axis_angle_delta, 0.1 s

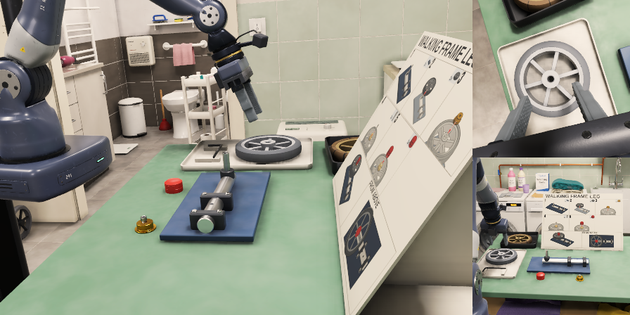R 566 134 952, 35 6 -93, 15 -99 0, 60. Base. Camera 869 -825 1170, -33 89 -30, 94 32 -7

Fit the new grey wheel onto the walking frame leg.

position: 0.6 0.1 -1.5; rotation: -0.18 0.20 0.96 0.3; gripper: 5.1
base: 0.0 0.0 0.0
